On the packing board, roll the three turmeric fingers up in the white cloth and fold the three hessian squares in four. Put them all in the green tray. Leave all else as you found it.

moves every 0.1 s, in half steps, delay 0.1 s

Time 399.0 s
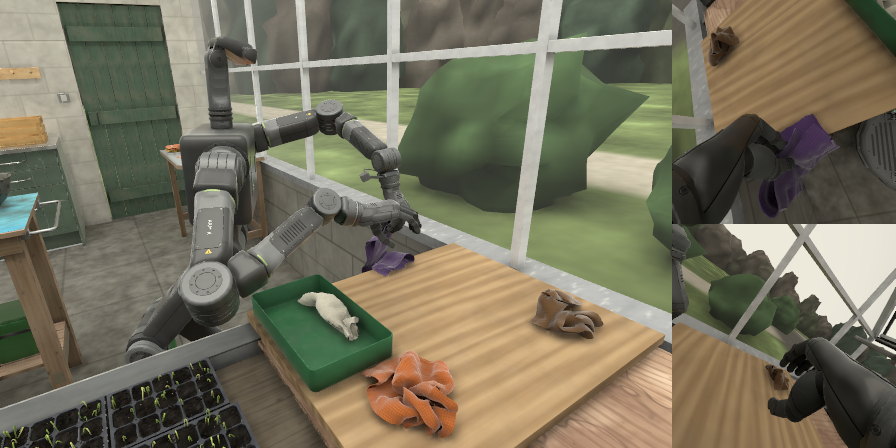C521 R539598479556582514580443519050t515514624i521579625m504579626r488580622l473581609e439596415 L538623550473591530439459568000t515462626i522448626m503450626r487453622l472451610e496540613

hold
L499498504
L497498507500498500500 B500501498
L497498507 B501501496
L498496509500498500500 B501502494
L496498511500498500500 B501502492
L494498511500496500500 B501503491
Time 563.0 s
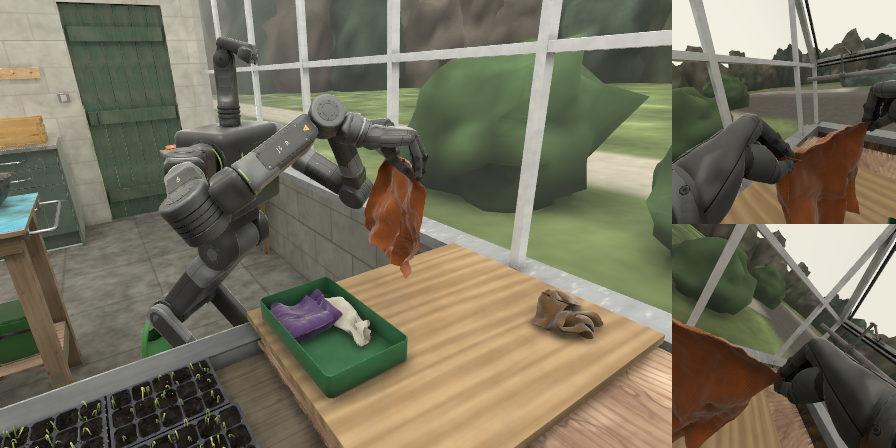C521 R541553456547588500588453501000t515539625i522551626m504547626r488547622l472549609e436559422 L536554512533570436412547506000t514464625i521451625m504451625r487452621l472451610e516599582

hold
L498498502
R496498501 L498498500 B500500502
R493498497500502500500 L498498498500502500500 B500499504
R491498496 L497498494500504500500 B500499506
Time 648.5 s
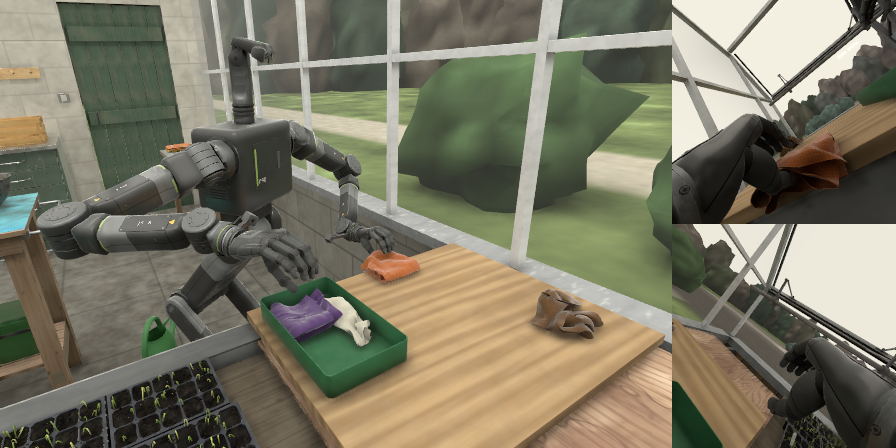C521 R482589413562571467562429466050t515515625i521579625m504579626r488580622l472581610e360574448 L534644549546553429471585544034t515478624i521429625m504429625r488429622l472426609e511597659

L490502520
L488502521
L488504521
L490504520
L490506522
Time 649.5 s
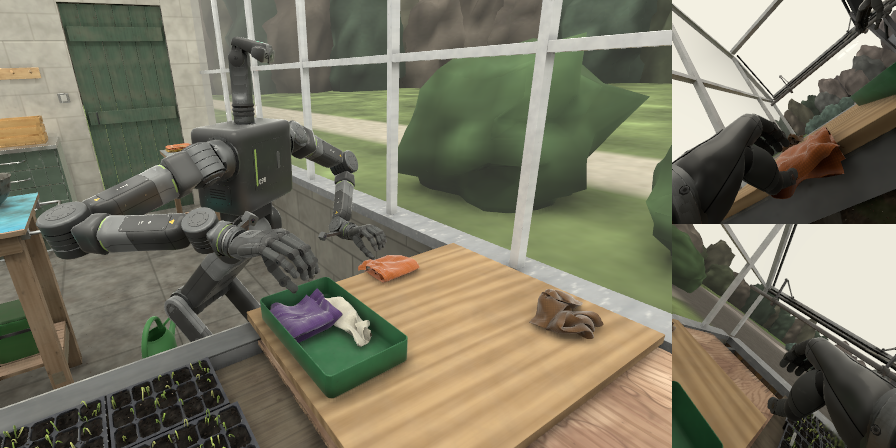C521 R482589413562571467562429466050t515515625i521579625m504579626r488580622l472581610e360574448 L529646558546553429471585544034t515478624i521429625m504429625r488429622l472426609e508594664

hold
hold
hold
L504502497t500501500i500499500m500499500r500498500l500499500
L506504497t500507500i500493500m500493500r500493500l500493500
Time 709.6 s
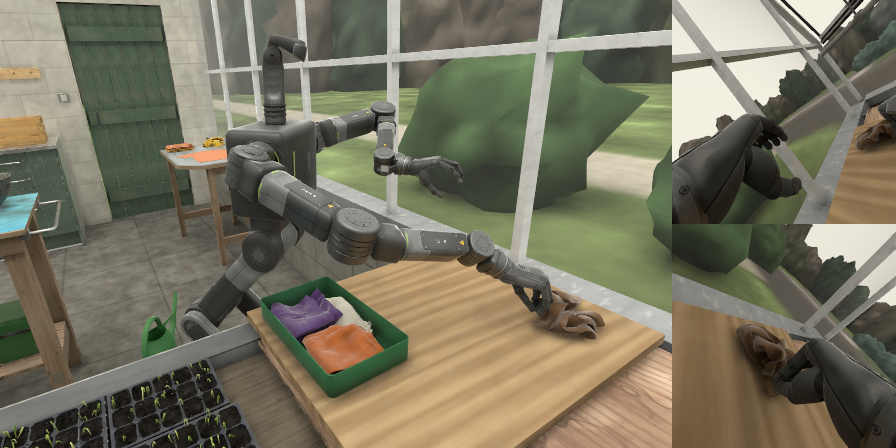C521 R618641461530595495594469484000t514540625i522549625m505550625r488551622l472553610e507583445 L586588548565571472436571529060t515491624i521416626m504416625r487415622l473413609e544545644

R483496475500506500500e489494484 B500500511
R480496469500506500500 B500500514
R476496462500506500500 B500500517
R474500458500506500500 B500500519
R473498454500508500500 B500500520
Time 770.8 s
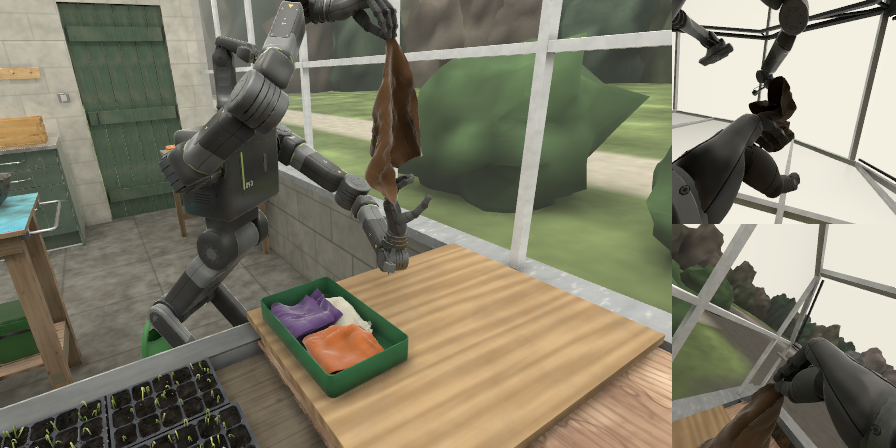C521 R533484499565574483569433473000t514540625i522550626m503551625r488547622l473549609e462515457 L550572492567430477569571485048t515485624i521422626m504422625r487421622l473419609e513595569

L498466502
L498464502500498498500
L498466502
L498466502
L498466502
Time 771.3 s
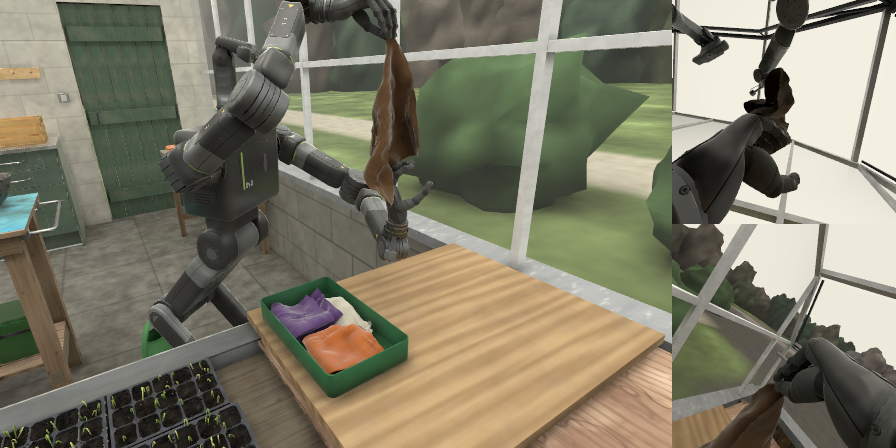C521 R533484499565574483569433473000t514540625i522550626m503551625r488547622l473549609e462515457 L550563492567429478570570486048t515485624i521422626m504422625r487421622l473419609e516592572

L498468502
L498466502
L498466500
L498466502
L498466502
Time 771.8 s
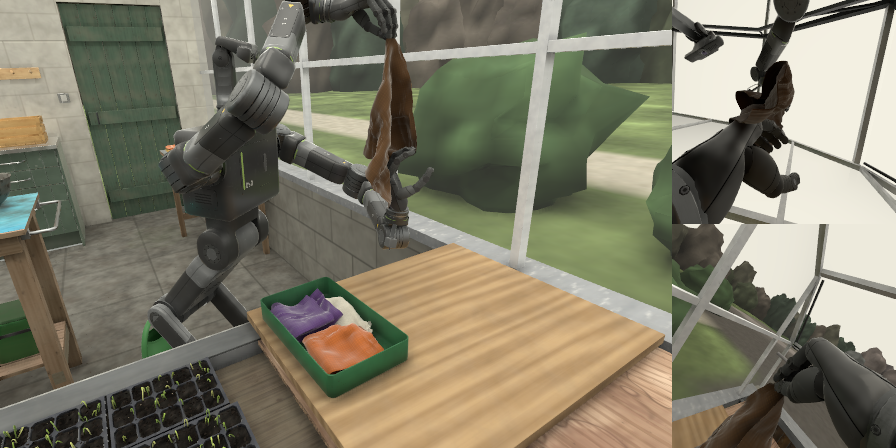C521 R533484499565574483569433473000t514540625i522550626m503551625r488547622l473549609e462515457 L551555492567429478569571486048t515485624i521422626m504422625r487421622l473419609e519588574

L498468502
L496476503
L496484501
L498490500
hold
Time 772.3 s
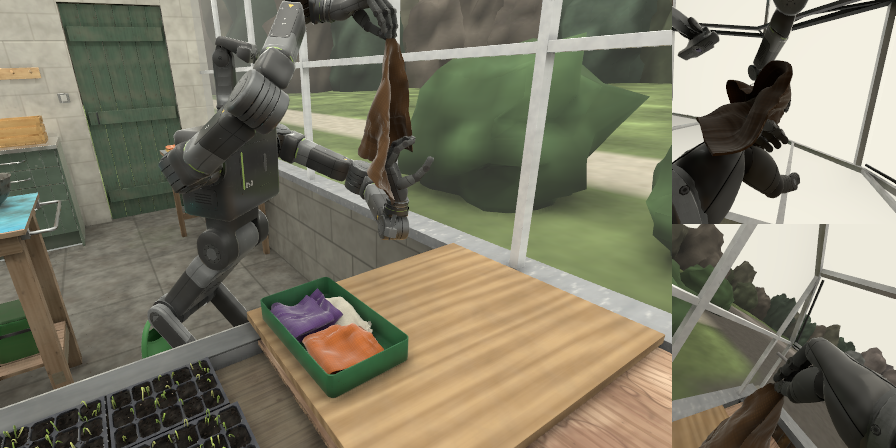C521 R533484499565574483569433473000t514540625i522550626m503551625r488547622l473549609e462515457 L550549492567429478570570486048t515485624i521422626m504422625r487421622l473419609e520586575

hold
hold
hold
hold
hold
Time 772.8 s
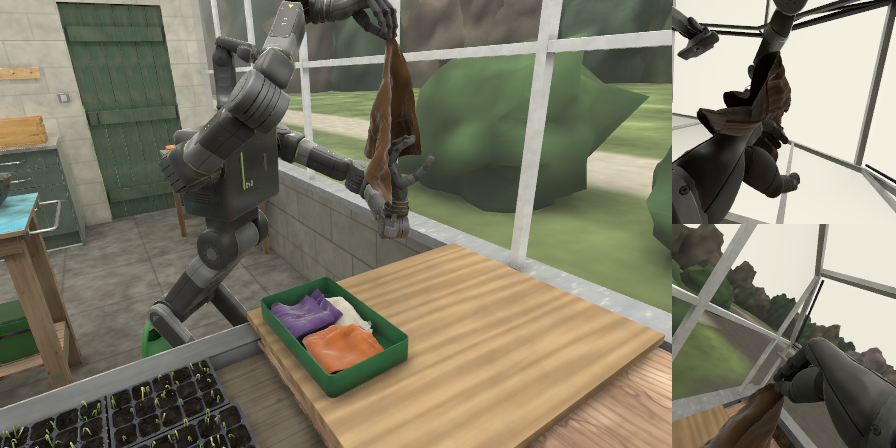C521 R533484499565574483569433473000t514540625i522550626m503551625r488547622l473549609e462515457 L551549492567429478570570486048t515485624i521422626m504422625r487421622l473419609e520586575

hold
hold
hold
hold
hold
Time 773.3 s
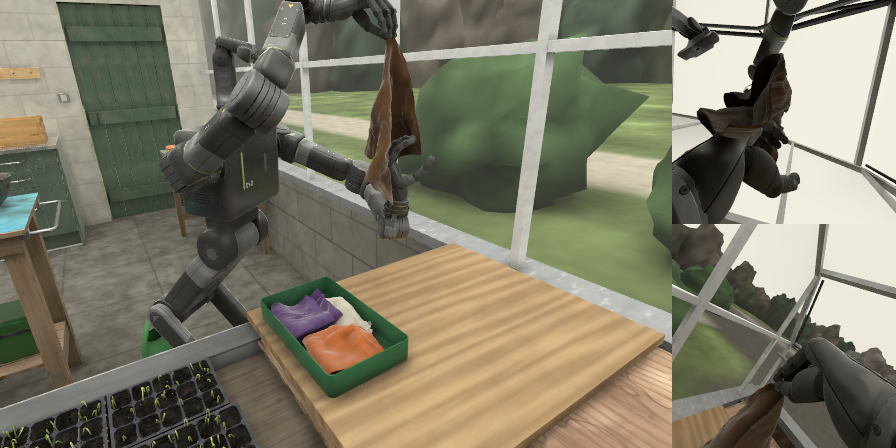C521 R533484499565574483569433473000t514540625i522550626m503551625r488547622l473549609e462515457 L551549492567429478570570486048t515485624i521422626m504422625r487421622l473419609e520586575

hold
hold
hold
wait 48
L498498502500496500500
L499498504500492500500
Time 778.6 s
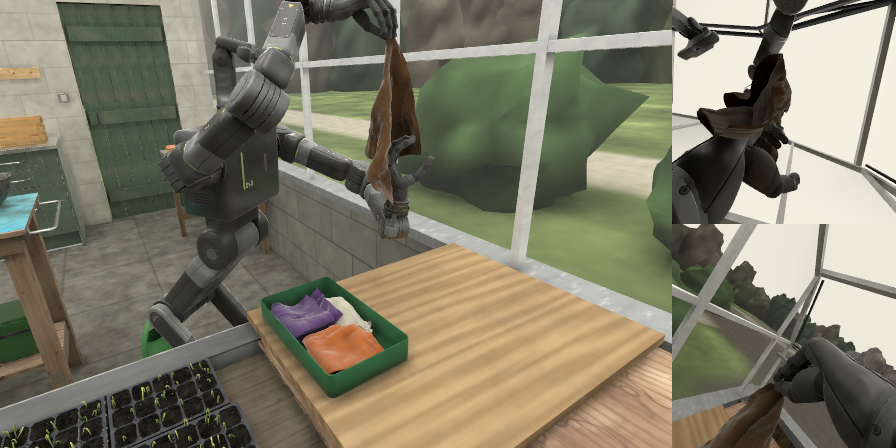C521 R533484499565574483569433473000t514540625i522550626m503551625r488547622l473549609e462515457 L551549492567429478570570486048t515485624i521422626m504422625r487421622l473419609e520586575

L499496504500488498500
L499496504498484498500
L498498502498482498500
L498498502497482496500
L498498502497482496500
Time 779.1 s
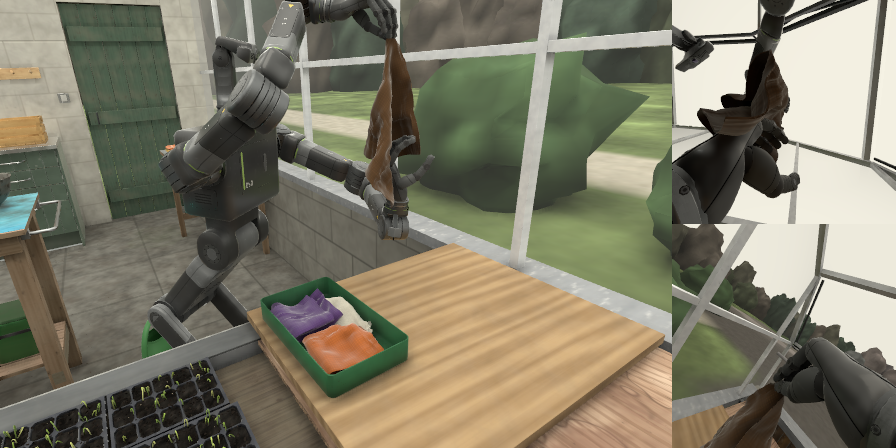C521 R533484499565574483569433473000t514540625i522550626m503551625r488547622l473549609e462515457 L551549493569428488572569495048t515485624i521422626m504422625r487421622l473419609e519586573

L499498504498482498500
L499498504498482498500
L499498504498482498500
L499498504498482498500
L499496504498482498500
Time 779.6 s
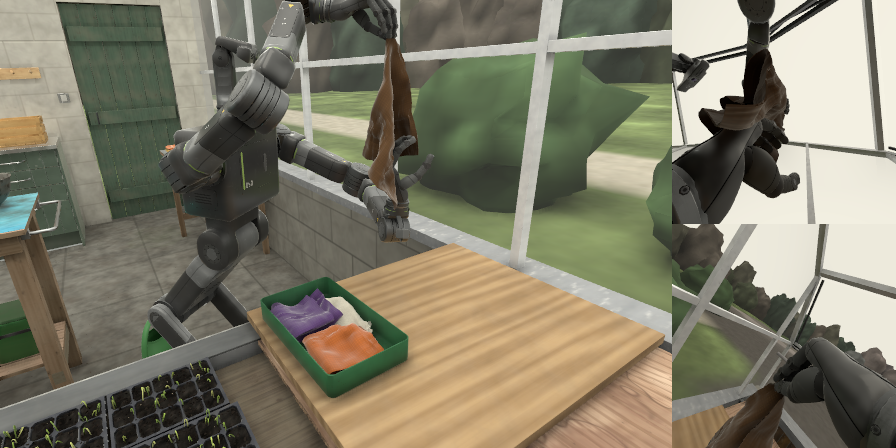C521 R533484499565574483569433473000t514540625i522550626m503551625r488547622l473549609e462515457 L551549494568427502573568506048t515485624i521422626m504422625r487421622l473419609e518587571

L499496504498482498500
L501498504497482496500
L498498502498486498500
L498496502500492498500
hold
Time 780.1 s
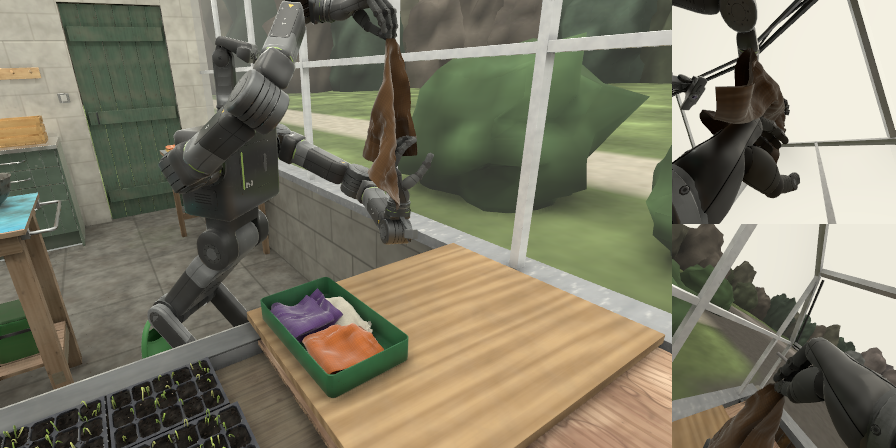C521 R533484499565574483569433473000t514540625i522550626m503551625r488547622l473549609e462515457 L551549495566426513573567516048t515485624i521422626m504422625r487421622l473419609e516587568

hold
hold
hold
hold
hold
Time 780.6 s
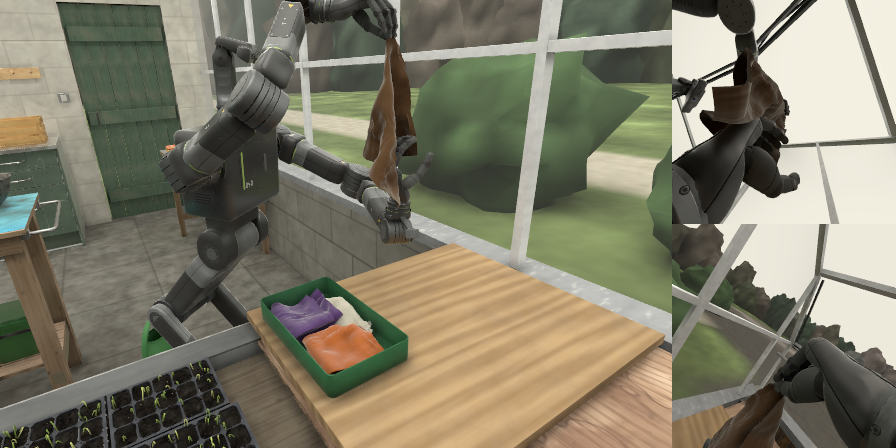C521 R533484499565574483569433473000t514540625i522550626m503551625r488547622l473549609e462515457 L551549495565425513573566516048t515485624i521422626m504422625r487421622l473419609e517587568

hold
hold
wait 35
L500498500500502498500
L500500500499506496500
L502500500501510494500
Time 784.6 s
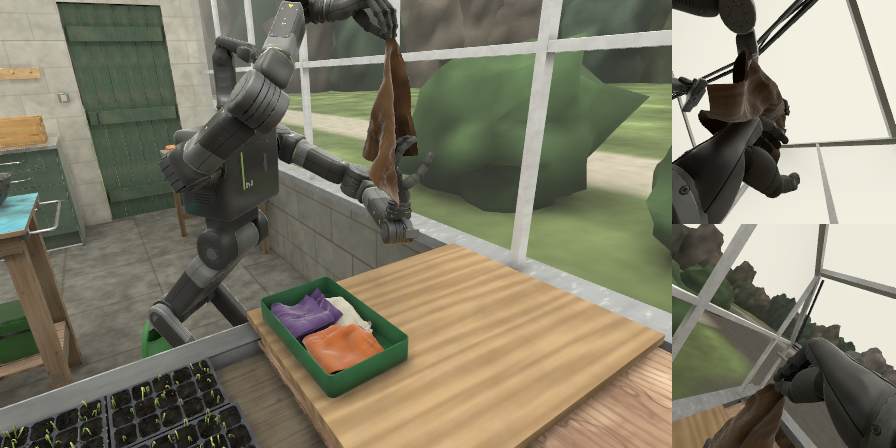C521 R533484499565574483569433473000t514540625i522550626m503551625r488547622l473549609e462515457 L552549495564424512574565514048t515485624i521422626m504422625r487421622l473419609e516587568

L504500499502512491500
L504500497502514489500
L504500497502514487500
L506498497502514489500
L506498497502514489500
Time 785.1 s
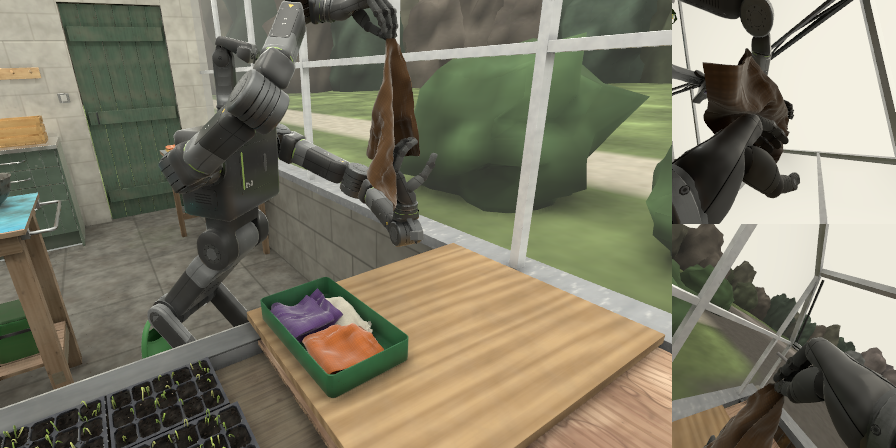C521 R533484499565574483569433473000t514540625i522550626m503551625r488547622l473549609e462515457 L553549494558418503581558506048t515485624i521422626m504422625r487421622l473419609e516585565

L504500497502514489500
L504500499502514489500
L506500499502514489500
L506500497502514489500
L502498500501510494500
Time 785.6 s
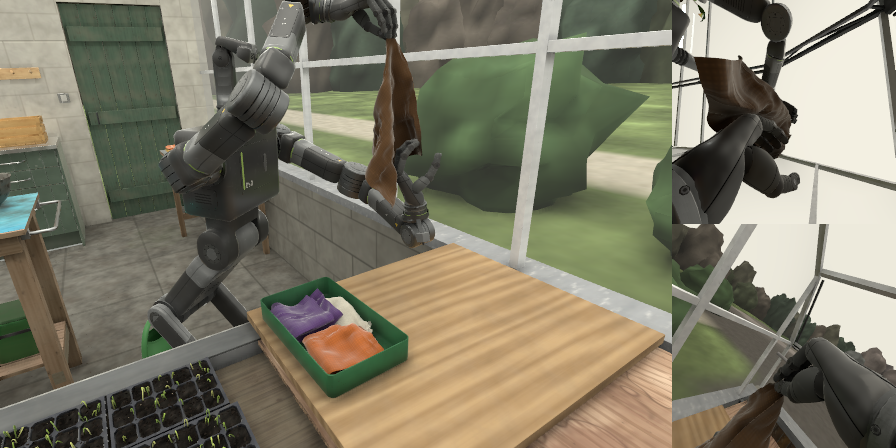C521 R533484499565574483569433473000t514540625i522550626m503551625r488547622l473549609e462515457 L555550492549413493587549496048t515485624i521422626m504422625r487421622l473419609e512583558

L500498500501508496500
hold
hold
hold
hold
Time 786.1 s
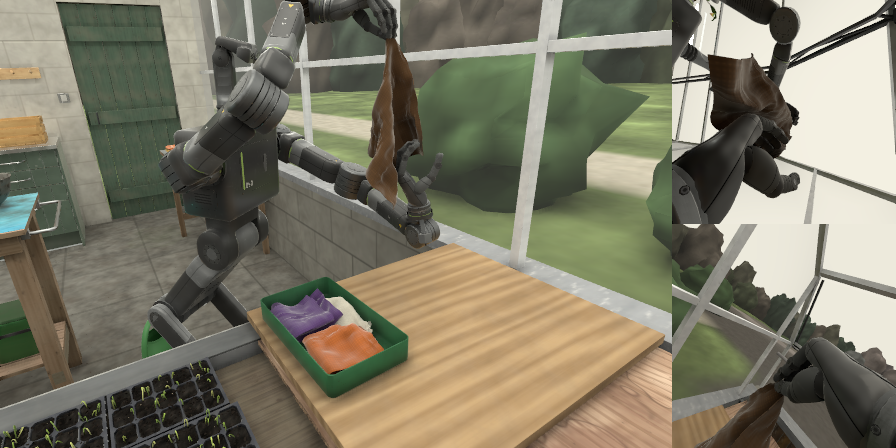C521 R533484499565574483569433473000t514540625i522550626m503551625r488547622l473549609e462515457 L555550492547412491588547493048t515485624i521422626m504422625r487421622l473419609e511583556

hold
hold
hold
hold
hold
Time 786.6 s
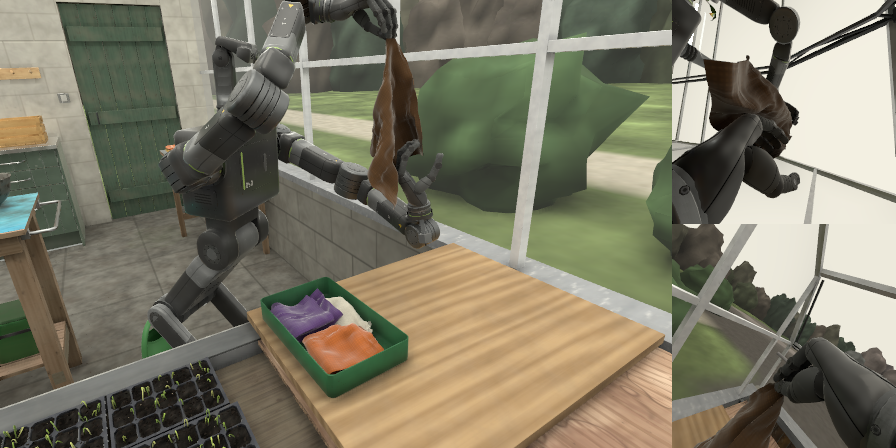C521 R533484499565574483569433473000t514540625i522550626m503551625r488547622l473549609e462515457 L555550492547412491588547493048t515485624i521422626m504422625r487421622l473419609e511583556

hold
hold
hold
hold
hold
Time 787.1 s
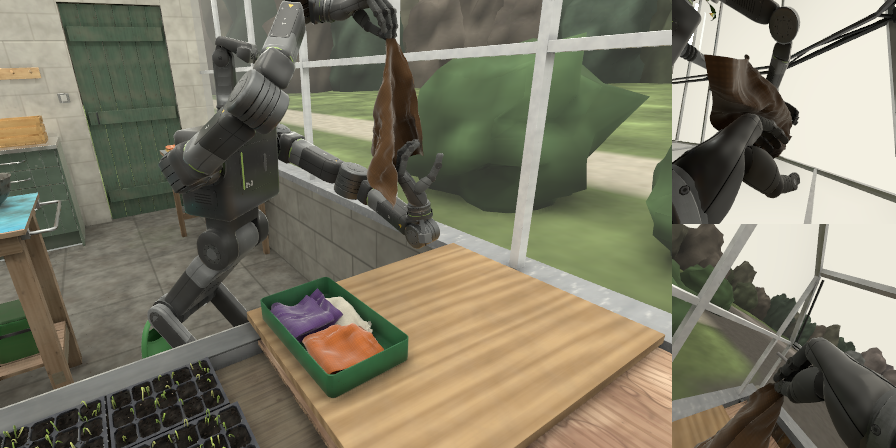C521 R533484499565574483569433473000t514540625i522550626m503551625r488547622l473549609e462515457 L555550492547412491588547493048t515485624i521422626m504422625r487421622l473419609e511583556

hold
hold
hold
hold
hold
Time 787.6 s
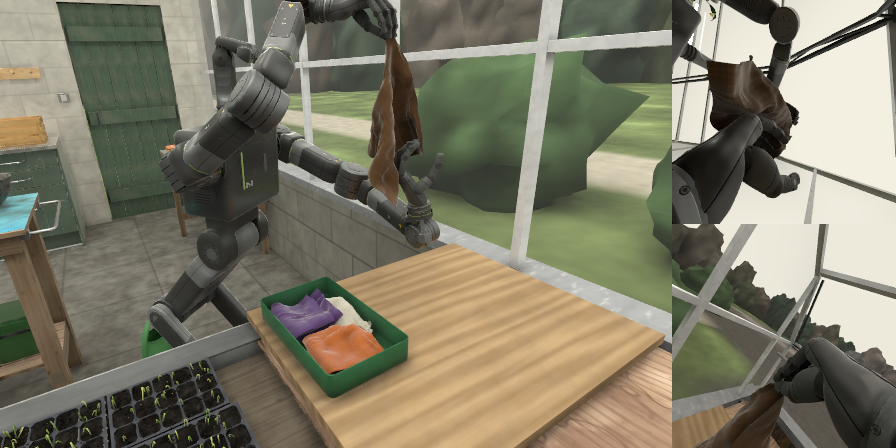C521 R533484499565574483569433473000t514540625i522550626m503551625r488547622l473549609e462515457 L555550492547412491588547493048t515485624i521422626m504422625r487421622l473419609e511583556

hold
hold
hold
hold
hold
hold
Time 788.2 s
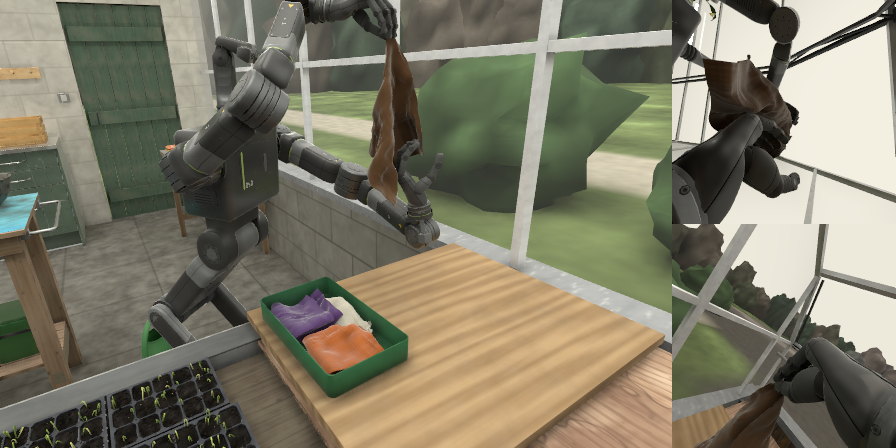C521 R533484499565574483569433473000t514540625i522550626m503551625r488547622l473549609e462515457 L555550492547412491588547493048t515485624i521422626m504422625r487421622l473419609e511583556

hold
hold
hold
hold
hold
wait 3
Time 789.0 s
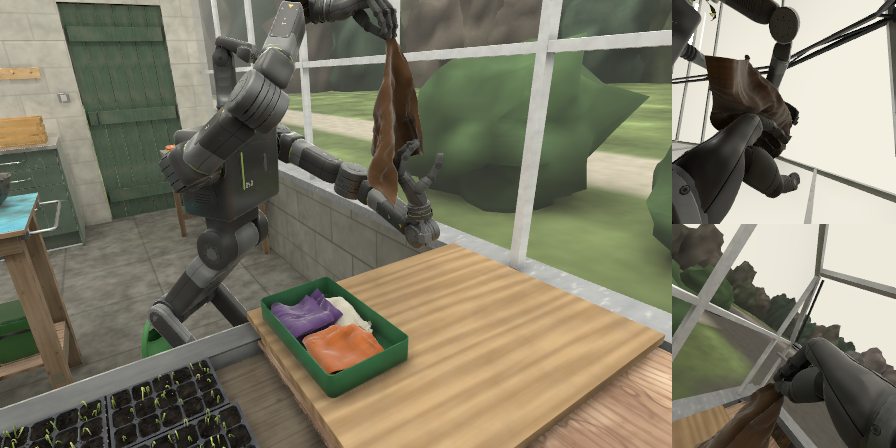C521 R533484499565574483569433473000t514540625i522550626m503551625r488547622l473549609e462515457 L555550492547412491588547493048t515485624i521422626m504422625r487421622l473419609e511583556

hold
hold
hold
hold
hold
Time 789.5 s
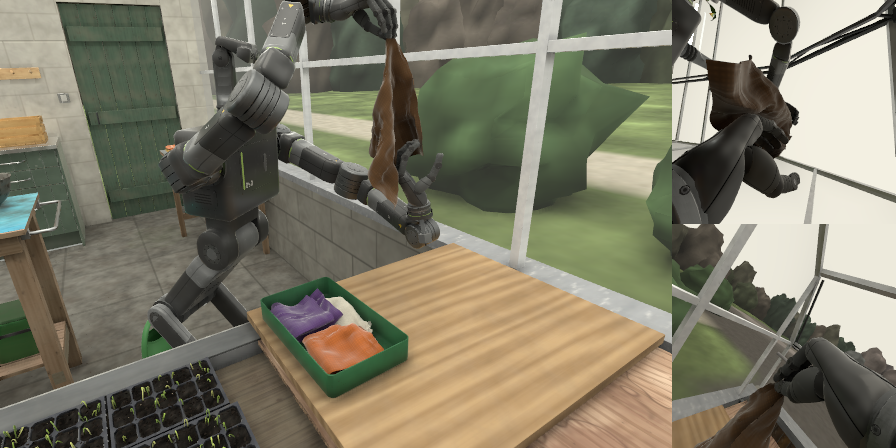C521 R533484499565574483569433473000t514540625i522550626m503551625r488547622l473549609e462515457 L555550492547412491588547493048t515485624i521422626m504422625r487421622l473419609e511583556

hold
hold
hold
hold
hold
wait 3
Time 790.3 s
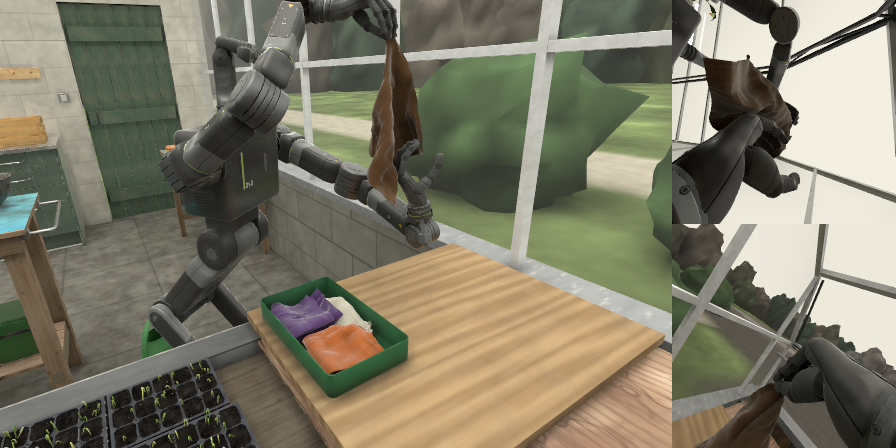C521 R533484499565574483569433473000t514540625i522550626m503551625r488547622l473549609e462515457 L555550492547412491588547493048t515485624i521422626m504422625r487421622l473419609e511583556

hold
hold
hold
hold
R497498505 L495496507496498501500
R496496509 L494496509494498501500
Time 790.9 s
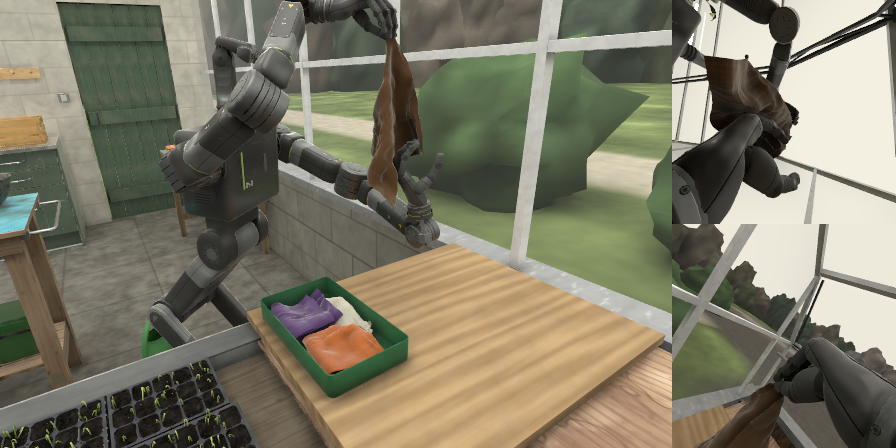C521 R533484499565574483569433473000t514540625i522550626m503551625r488547622l473549609e462515457 L555550492547412491588547493048t515485624i521422626m504422625r487421622l473419609e511583556

R492496514 L492496512492498502500
R491496516 L491496514488498502500
R489496516 L491496516486496503500
R489496514 L489496514489496504500
R491498514 L489494514489496504500
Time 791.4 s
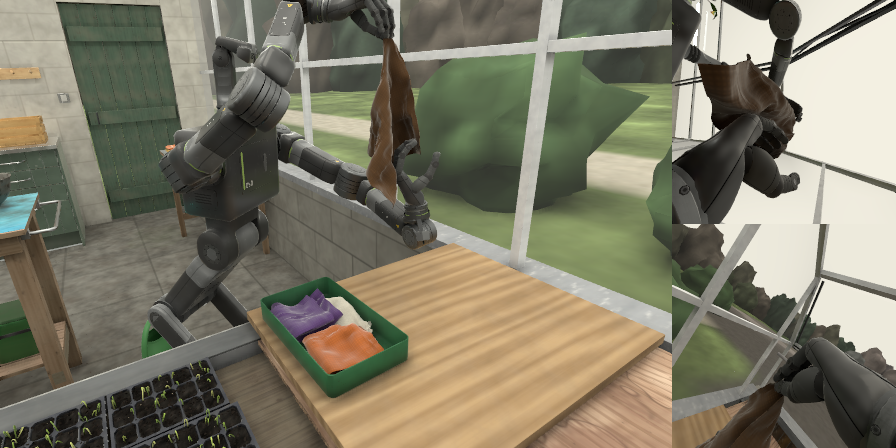C521 R531483502565574483569433473000t514540625i522550626m503551625r488547622l473549609e463513458 L553550495549413501587549491048t515485624i521422626m504422625r487421622l473419609e511584556

R491498516e497490505 L491494516488496502500
R491496518e493486503 L491496516486496503500
R489496516e491486504 L489496514486496503500
R489496516e491486504 L488496512488498502500e493512497
R491496514e491486504 L491494514488498502500e491516498
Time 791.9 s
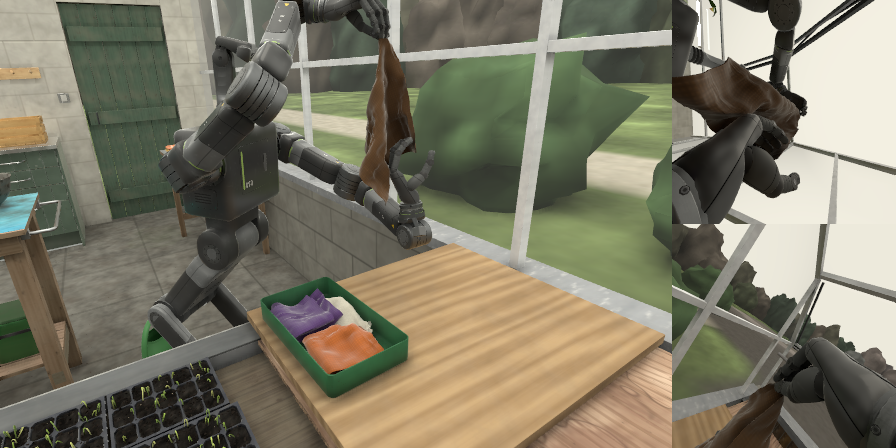C521 R529483505565574483569433473000t514540625i522550626m503551625r488547622l473549609e461510460 L551549499551415513586550488048t515485624i521422626m504422625r487421622l473419609e510585556

R491496516e495488505 L491494514488496502500e489516496
R491498516 L489496514488496502500e489514496
R489496516 L489494516486496503500e489512496
R489496516e493488503 L491496516487496505500e489514496
R491496516e486484503 L491496514489496504500e489514494
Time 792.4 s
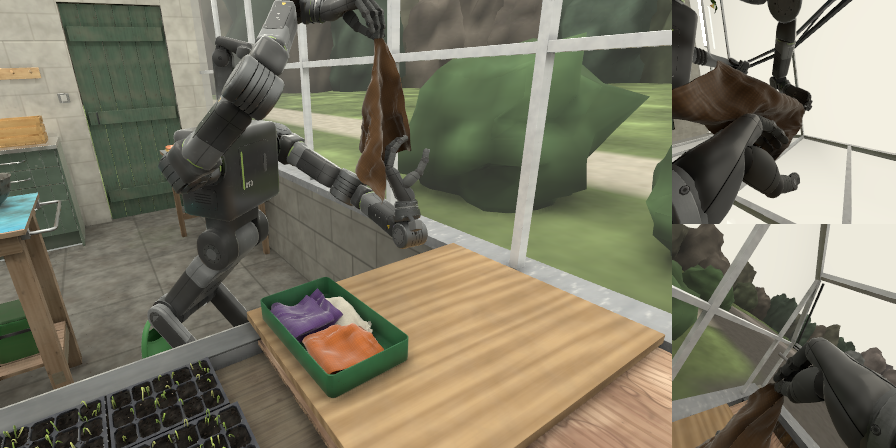C521 R527483509565574484569433473000t514540625i522550626m503551625r488547622l473549609e459507461 L549548503553419525585551485048t515485624i521422626m504422625r487421622l473419609e508589555

R491496514e488484502 L491496514488496502500e489512494
R492498512e490488502 L492494512490498502500e491508494
R494498509e490488502 L496496509494498501500e493506495
Re494492499
hold
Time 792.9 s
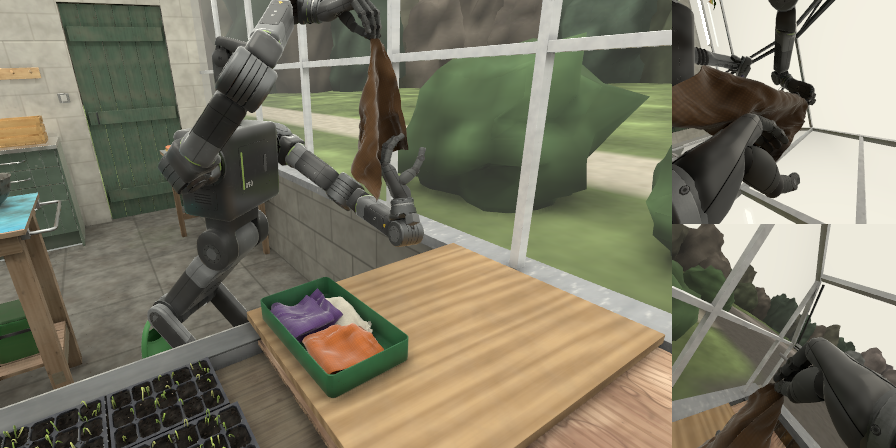C521 R525482512565574483569433473000t514540625i522550626m503551625r488547622l473549609e457504461 L547548505554422532584552483048t515485624i521422626m504422625r487421622l473419609e505591554

hold
hold
hold
hold
hold
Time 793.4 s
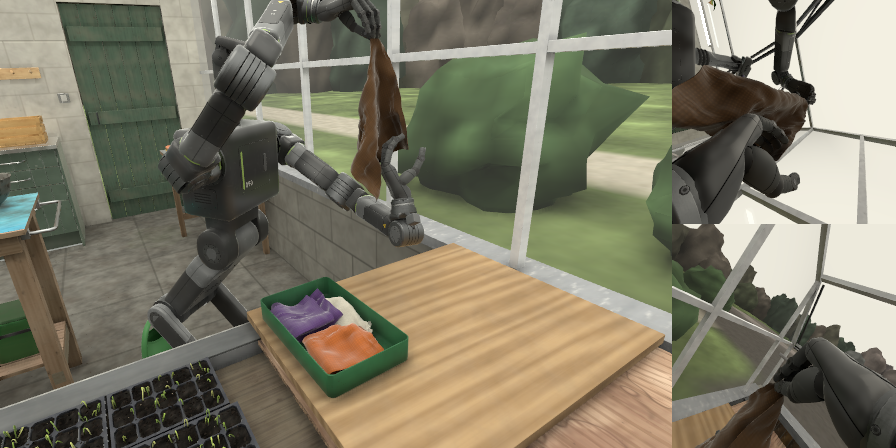C521 R525483512565574484569433473000t514540625i522550626m503551625r488547622l473549609e457504461 L547548505554422532584551483048t515485624i521422626m504422625r487421622l473419609e505591554

hold
hold
hold
hold
hold
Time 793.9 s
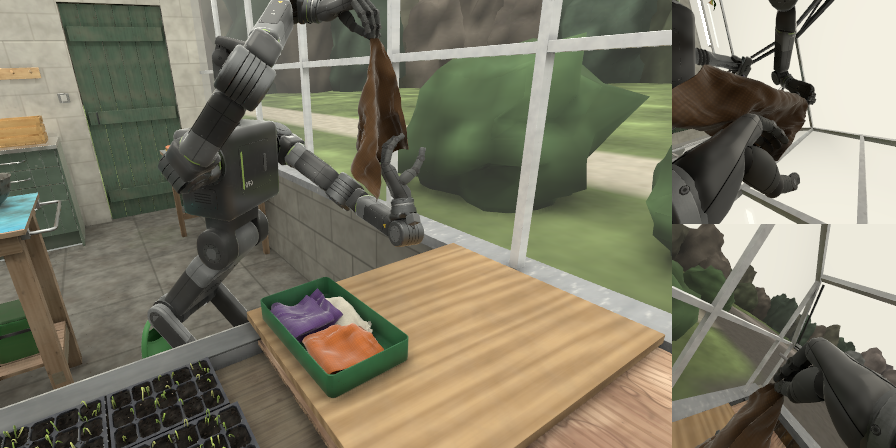C521 R525482512565574484569433473000t514540625i522550626m503551625r488547622l473549609e457504461 L547548505554422532584551483048t515485624i521422626m504422625r487421622l473419609e505591554

L496498503
hold
hold
hold
hold
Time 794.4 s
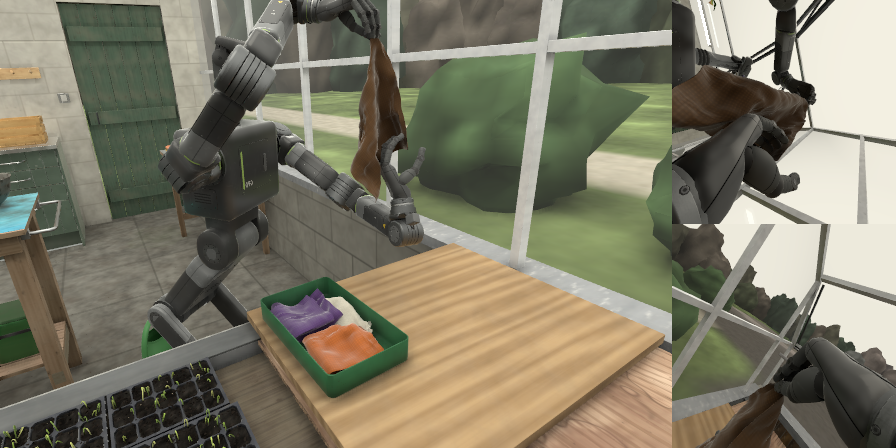C521 R525482512565574484569433473000t514540625i522550626m503551625r488547622l473549609e457504461 L547548505554422532584551483048t515485624i521422626m504422625r487421622l473419609e505591555

hold
hold
hold
hold
hold
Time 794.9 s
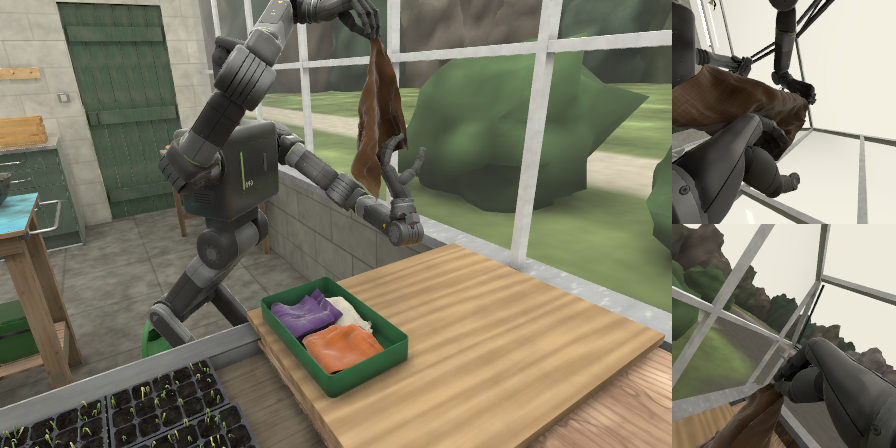C521 R525482512565574484569433473000t514540625i522550626m503551625r488547622l473549609e457504461 L547548505554422532584551483048t515485624i521422626m504422625r487421622l473419609e505591555

hold
hold
hold
hold
hold
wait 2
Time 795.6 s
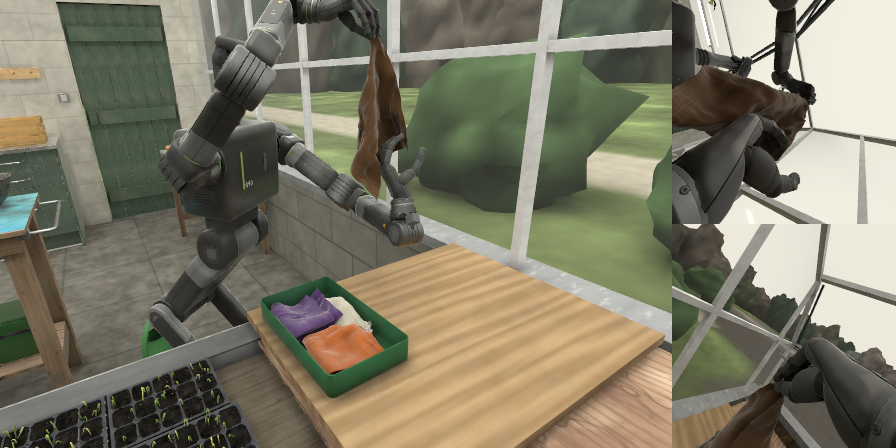C521 R525482512565574484569433473000t514540625i522550626m503551625r488547622l473549609e457504461 L547548505554422532584551483048t515485624i521422626m504422625r487421622l473419609e505591555

hold
hold
hold
hold
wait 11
L499496506
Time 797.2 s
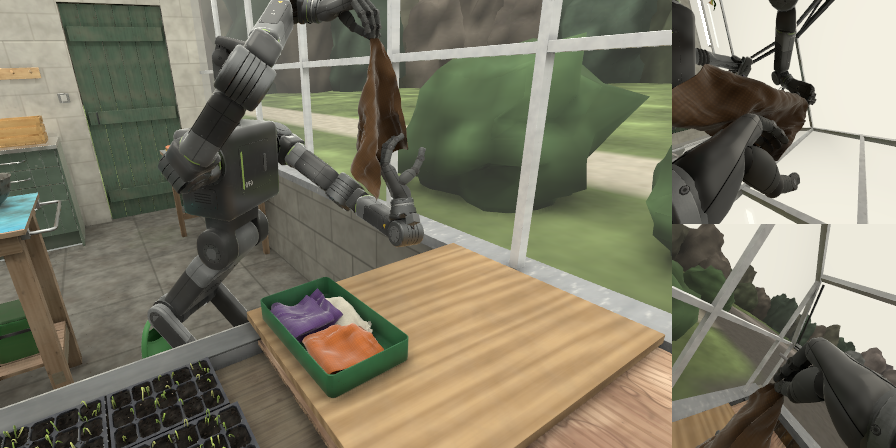C521 R525482512565574484569433473000t514540625i522550626m503551625r488547622l473549609e457504461 L547548505554422532584551483048t515485624i521422626m504422625r487421622l473419609e505591555

L500496510
L500498512e513502514
L500498512500502500500e513500516
L503496514e511500514
L500496512e511498512
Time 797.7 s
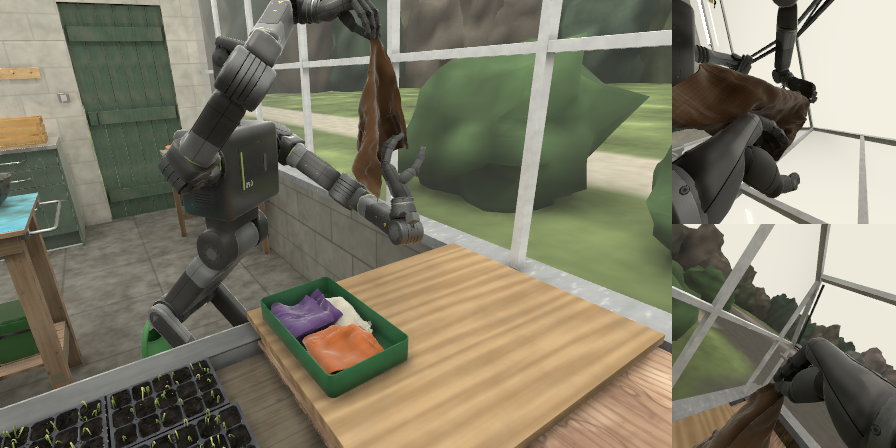C521 R525482512565574484569433473000t514540625i522550626m503551625r488547622l473549609e457504461 L548548508554422532584552482048t515485624i521422626m504422625r487421622l473419609e508592558

L500498508
hold
hold
hold
hold
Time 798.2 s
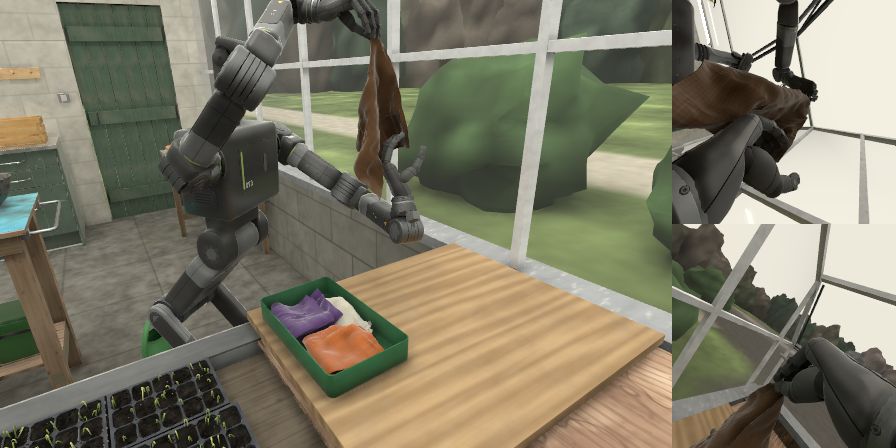C521 R525482512565574484569433473000t514540625i522550626m503551625r488547622l473549609e457504461 L548548509554422532584552482048t515485624i521422626m504422625r487421622l473419609e509592560

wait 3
L496504501
L496510499500500502500
L497518494501500504500
L497522494501502504500e484516489
L497524494503502504500e479518488
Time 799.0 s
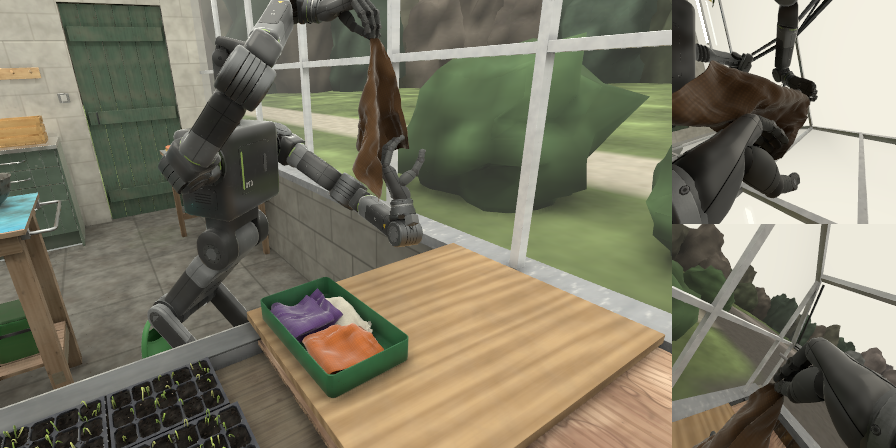C521 R525482512565574483569433473000t514540625i522550626m503551625r488547622l473549609e457504461 L548551508556423531583553482048t515485624i521422626m504422625r487421622l473419609e507594558

L497526493503500506500e479516488
L495524493503500504500e481512485
L497528494503500504500e479514486
L497526494501502504500e479512484
L497526494501502506500e479510484
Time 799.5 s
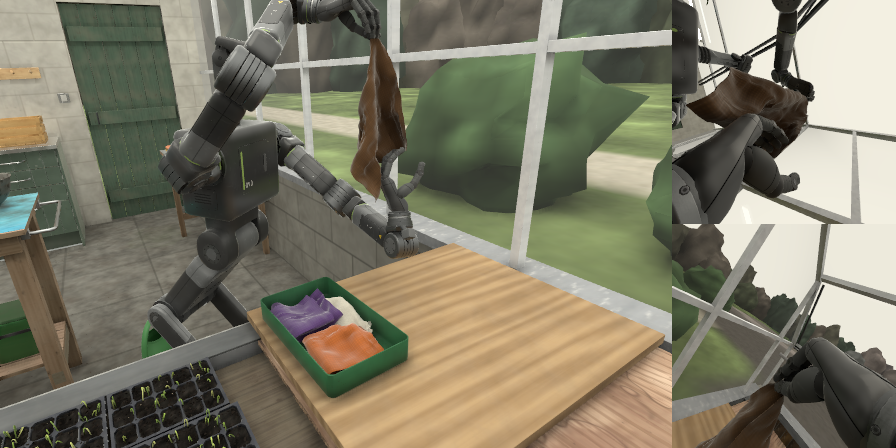C521 R525482512565574483569433473000t514540625i522550626m503551625r488547622l473549609e457504461 L548559505559425529581557483048t515485624i521422626m504422625r487421622l473419609e501598554

L497524493e474506483
L495522495503500504500e474506481
L495518497503500504500e479506486
L498510498e486502489
L498506500500500502500e493502493
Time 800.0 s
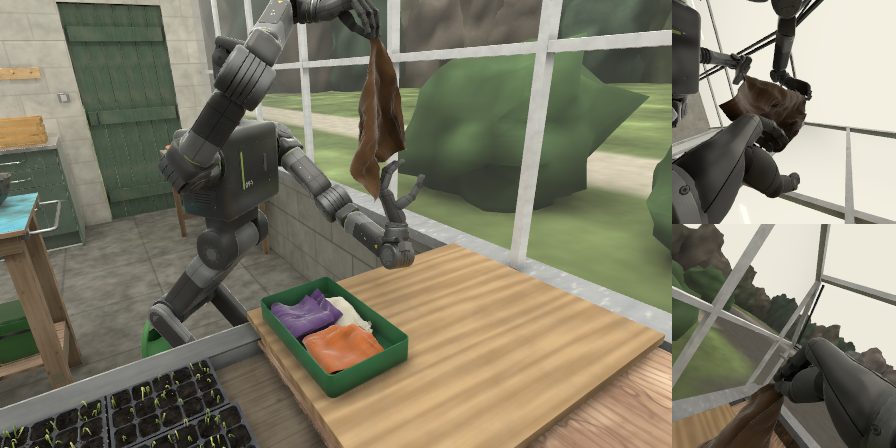C521 R525482512565574484569433473000t514540625i522550626m503551625r488547622l473549609e457504461 L547565503562426527578560484048t515485624i521422626m504422625r487421622l473419609e496599550

Le498500498
hold
hold
hold
hold
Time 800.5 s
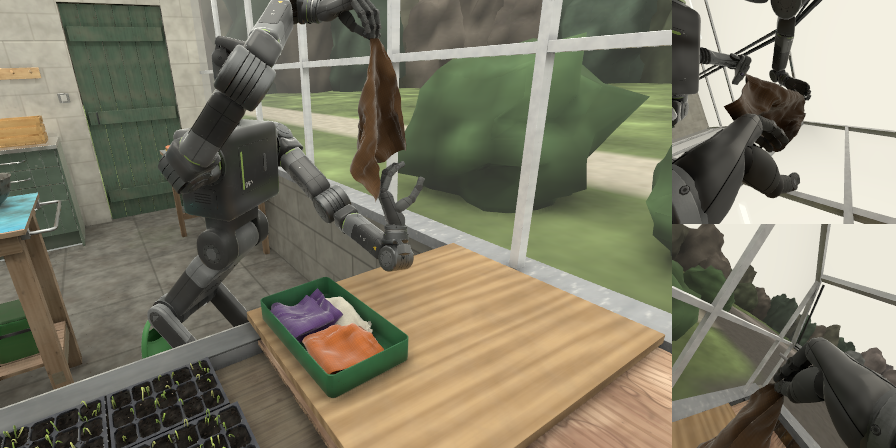C521 R525482512565574484569433473000t514540625i522550626m503551625r488547622l473549609e457504461 L547566503562427527578561484048t515485624i521422626m504422625r487421622l473419609e495599550

L500496502
hold
L499496504
hold
hold
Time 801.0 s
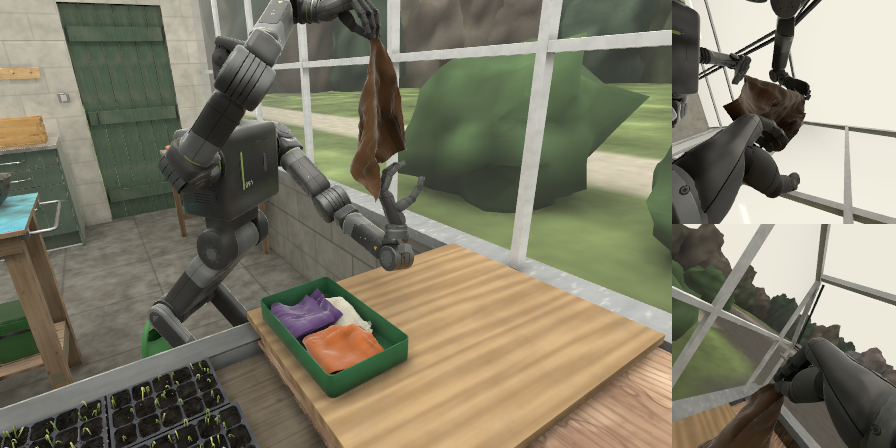C521 R525482512565574484569433473000t514540625i522550626m503551625r488547622l473549609e457504461 L547566503562427527578561484048t515485624i521422626m504422625r487421622l473419609e495599550

hold
hold
hold
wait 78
L499496504500496498500
L497492507498492498500
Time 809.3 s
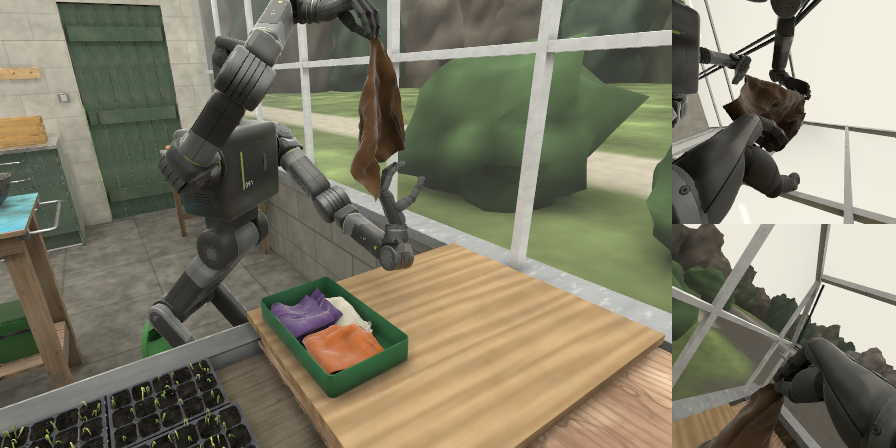C521 R525482512565574484569433473000t514540625i522550626m503551625r488547622l473549609e457504461 L547566504562426528578560485048t515485624i521422626m504422625r487421622l473419609e496599550

L498490509498490500500
L498490511498486500500
L498490513498484500500e497502496
L496486511496484501500e493504495
L498488511496486501500e495502495
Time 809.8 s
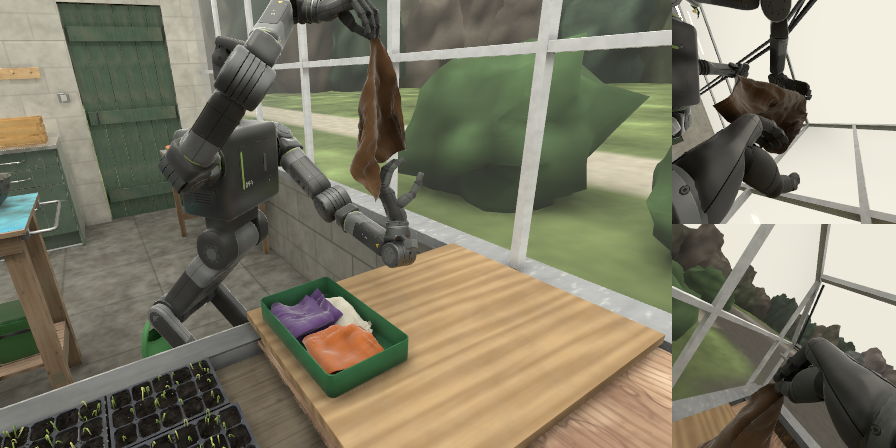C521 R525483512565574484569433473000t514540625i522550626m503551625r488547622l473549609e457504461 L547563506558428538579560493048t515485624i521422626m504422625r487421622l473419609e495599550

L498488509498488498500e497496494
L498486509500490500500
L498482509498492500500
L497480507
L498478502e510500510
